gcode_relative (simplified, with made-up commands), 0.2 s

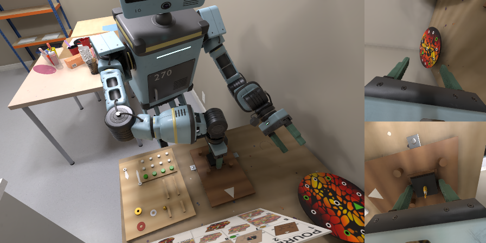R 522 -52 34, 0 4 -100, -96 27 1, 68. L 691 146 141, 91 -1 -41, -41 0 -91, 79. Base. Camera 873 -361 685, -65 33 -69, 51 85 -8

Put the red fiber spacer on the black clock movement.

T1 G91 G1 X0.9 Y-0.1 Z13.5
